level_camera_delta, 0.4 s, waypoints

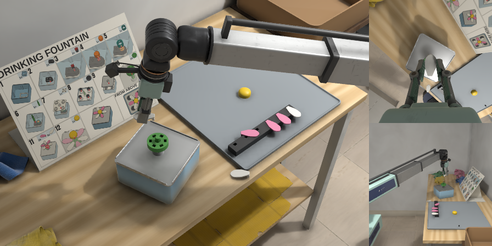R -98 874 869, -23 97 2, -3 -3 100, 26. Base. Camera 1109, 0 72 69, 100 0 0

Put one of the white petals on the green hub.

R490565497497501509474 B500500500
